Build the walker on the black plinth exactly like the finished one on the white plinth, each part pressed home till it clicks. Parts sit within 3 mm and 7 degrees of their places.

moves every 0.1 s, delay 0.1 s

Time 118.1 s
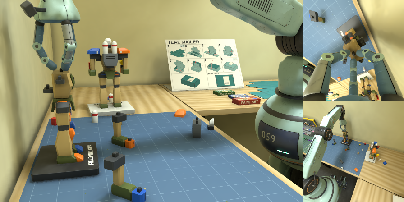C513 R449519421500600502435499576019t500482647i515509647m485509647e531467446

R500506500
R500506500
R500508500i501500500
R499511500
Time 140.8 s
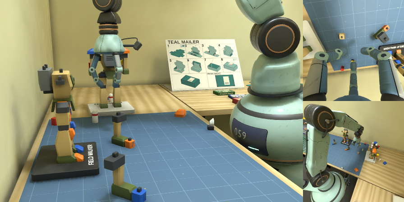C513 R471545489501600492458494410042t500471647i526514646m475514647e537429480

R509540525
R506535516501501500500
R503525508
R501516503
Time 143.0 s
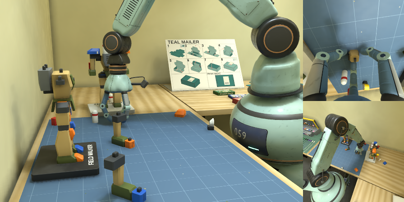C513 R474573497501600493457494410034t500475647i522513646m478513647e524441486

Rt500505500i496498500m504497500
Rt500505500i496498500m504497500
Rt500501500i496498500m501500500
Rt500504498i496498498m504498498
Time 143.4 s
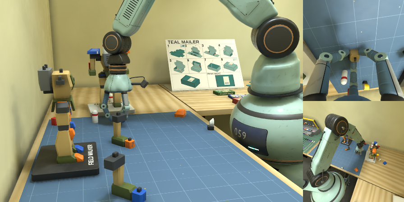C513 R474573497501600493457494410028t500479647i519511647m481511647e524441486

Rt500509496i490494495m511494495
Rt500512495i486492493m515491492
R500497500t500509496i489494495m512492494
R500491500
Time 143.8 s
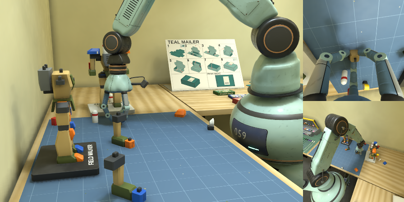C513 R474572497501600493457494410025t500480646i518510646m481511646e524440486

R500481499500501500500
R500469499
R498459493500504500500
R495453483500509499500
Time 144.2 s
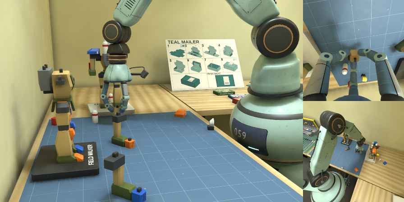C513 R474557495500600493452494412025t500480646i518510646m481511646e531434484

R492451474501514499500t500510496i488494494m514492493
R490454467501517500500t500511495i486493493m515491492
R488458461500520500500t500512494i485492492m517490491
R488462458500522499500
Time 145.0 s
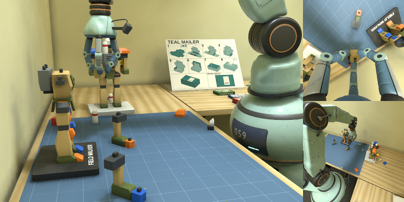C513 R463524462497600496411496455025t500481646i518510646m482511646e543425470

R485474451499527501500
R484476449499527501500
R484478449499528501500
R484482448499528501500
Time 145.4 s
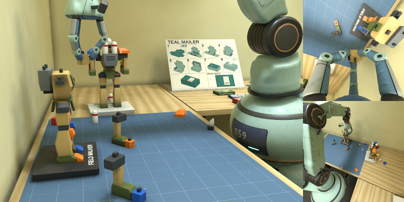C513 R456513440495600498400495494025t500481646i518510646m482511646e540428463

R486488451499526501500
R488497458499523501500
R491504471499516501500
R495509485499509500500
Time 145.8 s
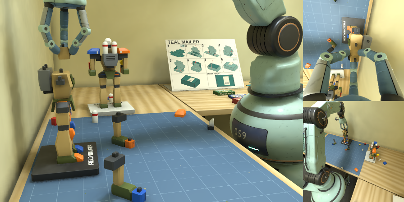C513 R450511422493600499404494527025t500481646i518510646m482511646e534436455

R498508494
R500504499499501501500
R500501500
Ri485493493m516489491
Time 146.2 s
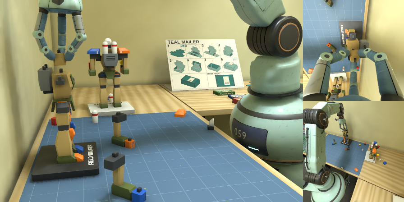C513 R450513421493600499405494530025t500481646i518510646m482511646e533436454

R500500500
hold
R501501500500499499500
R501501499
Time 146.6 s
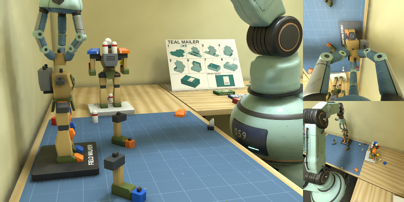C513 R450513421494600499405494530025t500481646i517510646m481511646e533437454

R501502499
R501503499
R501504500
R500506500
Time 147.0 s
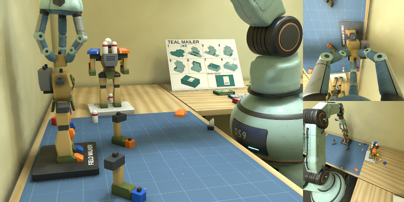C513 R450514420494600499405494530025t500481646i517510646m481511646e533437454

R500506500
R500505500
hold
hold
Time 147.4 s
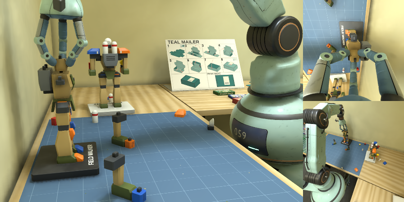C513 R450516420494600499405494530025t500481646i517511646m481511646e533437454

hold
R500501500t500518491i477488487m525485484
R500504500t499524487i471484480m531481477
R500506500t499524486i471484479m532481476
R500506500
R500508500i471485480m531482477
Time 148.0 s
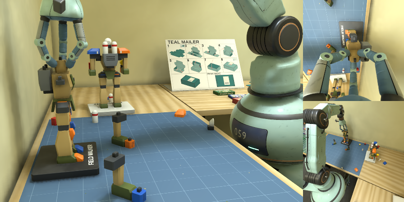C513 R450517420493600499405494530024t500481646i517510645m482510646e533437454

R500510500
R500512500
R500514500t500524486i471483480m531482479
R500516500
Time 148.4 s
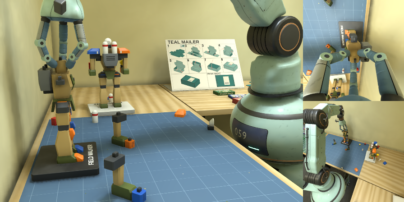C513 R450518420493600498405493530023t500482645i517510645m482511645e533437454

R499501500500500500500
R499501500500500499500
hold
R500502500
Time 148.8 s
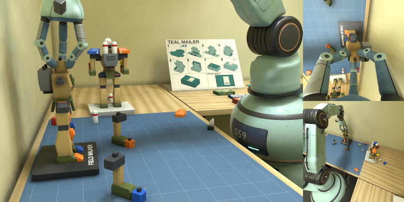C513 R450517420493600499405494530023t500482645i517510645m482511645e533437454

hold
hold
R500501500501500499500t500519490i476486485m526485484
R500500500t500508497i490494496m511494496
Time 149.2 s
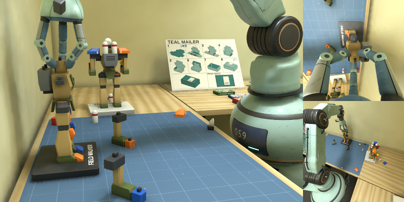C513 R450517420494600499405494530024t500482645i517510645m482511645e533437454

R500499500t500499500i501500500m499500500
Rt500497500i502501500m498501500
R500499500t500496499i503502499m497502499
R500498500
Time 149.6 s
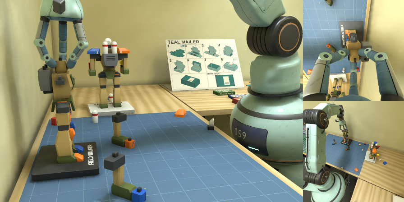C513 R450517420494600499405494530030t500478646i520511646m479512646e533437454

R500493500m498501500
R501487502t500498501i502501501m499500501
R502481509t500497501i502501501m499500501
R503478518i502502501m499500501
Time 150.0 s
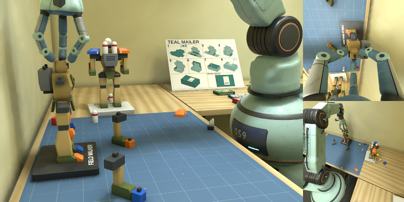C513 R451512422494600499405494530034t500475646i522512646m477513646e534436455

R504486533500501500500t500498501
R503498546499501501500
R499509553499501501500
R495518554500502501500
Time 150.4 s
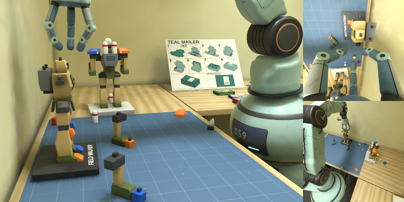C513 R452510440492600498405493531037t500473647i523513646m477513647e539430463

R491525553501502501500i501500501
R488528551501502501500
R484531548500502501500
R481533546
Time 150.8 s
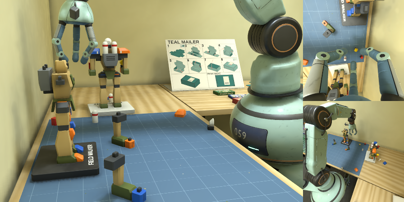C513 R447522463491600498406492534038t500473647i524514647m477513647e534431470

R478535544500501501500
R476536541500502502500
R474537538
R472537535501501502500
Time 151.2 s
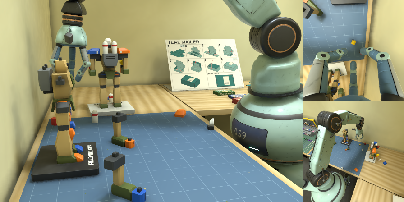C513 R437538481490599498407491536038t500473647i524514647m477513647e523442477

R470539533500501502500
R470540530500501502500
R473538523
R478534516500501501500
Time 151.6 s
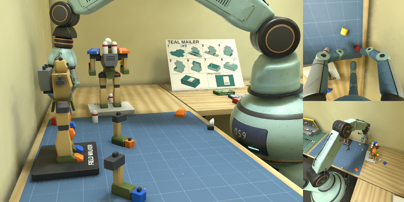C513 R423556495488599498408490537038t500473647i524514647m477513647e511459484

R486525509
R493516504
R498507501
hold
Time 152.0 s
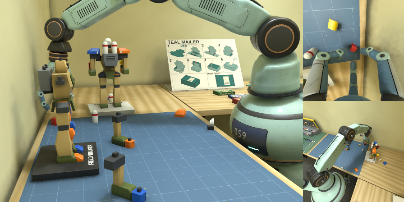C513 R420563497488599498408490538038t500473647i524514647m477513647e507467486

hold
R500506499500500501500
R500512498500501501500
R500516498500501501500
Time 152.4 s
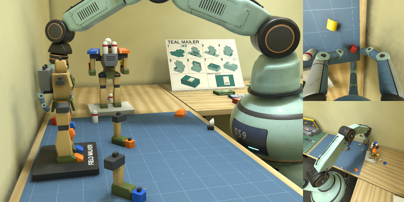C513 R420565497487599498408489538038t500473647i524514647m477513647e507467486

R500518498
R500517499500500501500
R500514499
R500508499
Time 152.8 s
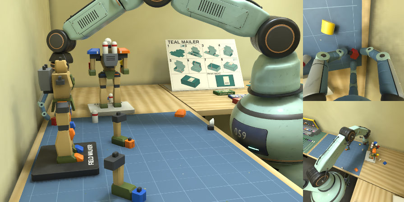C513 R420572496486599498409487538038t500473647i524514647m477513647e506470486

R500502500
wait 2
Rt500506500i495497500m505498500
hold
Rt500506500i495497500m505498500
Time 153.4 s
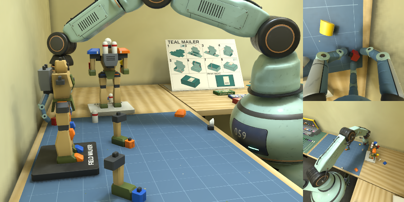C513 R420573496486599498409487538031t500478647i521512647m479512647e506471486

Rt500506500i495497500m505497500
Rt500505500i495497500m504497500
Rt500506500i495497500m504497500
Rt500502499i497498499m502499499
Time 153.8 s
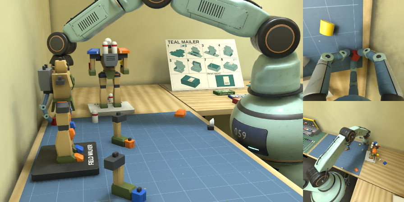C513 R420573496486599498409487538022t500483647i517510648m483510647e506471486

Rt500504497i494496496m506496496
Rt500507496i489494494m511494494
Rt500509496i488494494m512493494
R500499500m511494495
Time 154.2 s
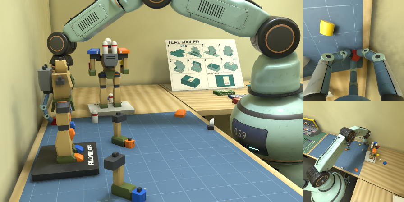C513 R420573496486599498409487538019t500484646i515508647m484509646e506471486

R500494500
R501488499
R506483496
R513479491500501500500
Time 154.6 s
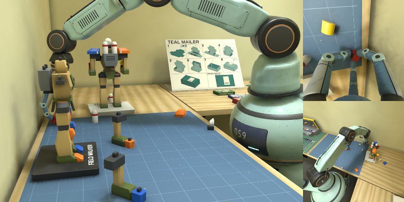C513 R421568495486599498409487538019t500484646i515509646m484509646e507467485

R524477482
R533477473500501499500
R539479467500502499500
R541482463
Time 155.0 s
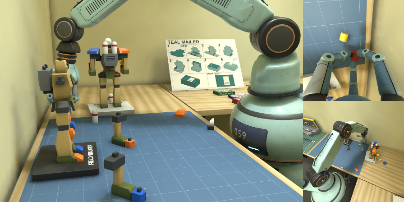C513 R435558484485599499409487540019t500484646i515509646m484509646e517450479

R541483461500502500500
R540485459500502499500
R539487458500502499500
R537488456500502499500
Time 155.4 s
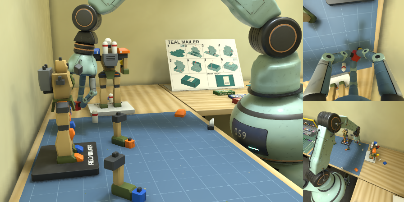C513 R452552466485599499411487543019t500484646i515509646m484509646e530436470

R536489454m512495495
R535490453499502499500
R534491453
R532492452500502499500
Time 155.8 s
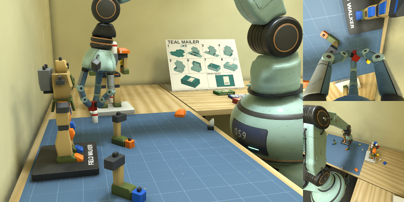C513 R468547446485599499412487545019t500484646i515509647m484509646e541428462

R530494450500502499500
R530496449500502499500
R528496449499502500500
R527498448499502500500
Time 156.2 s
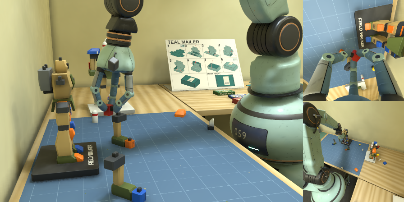C513 R481545423485599500413487548019t500484646i515509647m484510646e547426455

R525500446
R523503445499502499500
R521506445499502499500
R519510446500502500500
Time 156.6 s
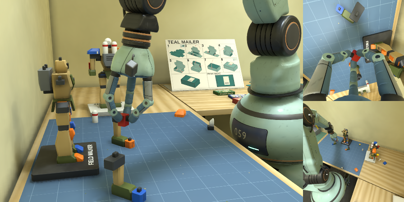C513 R491546399486599501415488550019t500484646i515509647m484510646e549429445

R516516450
R512523456499501500500
R507529470
R503531485
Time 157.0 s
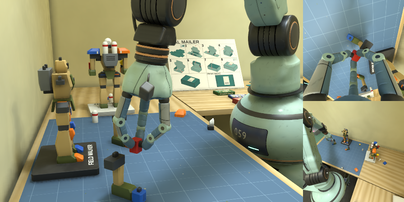C513 R496554381486599501416487552019t500484646i515509647m484510646e546438432

R501525495t500507497i488495494m512494494
R500517499
R500508500
hold
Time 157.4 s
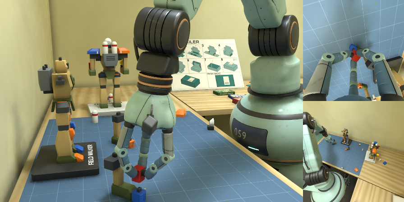C513 R496564379486599501416488552019t500484646i515509646m484509646e544442429

hold
R500502500500501499500
R500504500501502498500
R500505500
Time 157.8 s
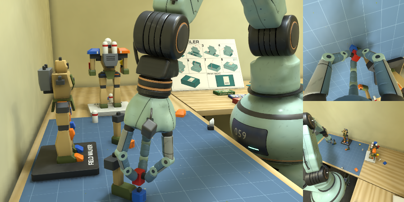C513 R496564379487599501416489553019t500484646i515509646m484509646e543443429

R500506500
R500506500
R500506500
hold
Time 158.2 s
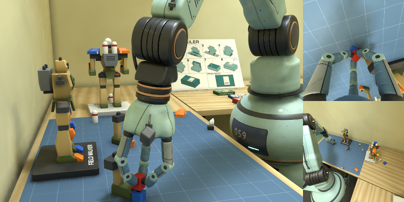C513 R496567379488599501416489553019t500484646i515509646m484509646e543445428

hold
hold
Rt500503498i494498497m506497497
R500499500t500499500i499500500m501500500
Rt500498500i502501500m498501500
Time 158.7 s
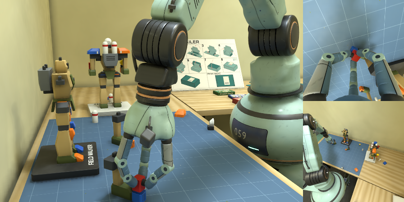C513 R496567379488599501416489553020t500484646i516509647m483510647e543445428

R500499500t500496500i503502500m497502500
R500499500t500496500i503502500m497502500
R500498500
R500496500t500498500m499500500
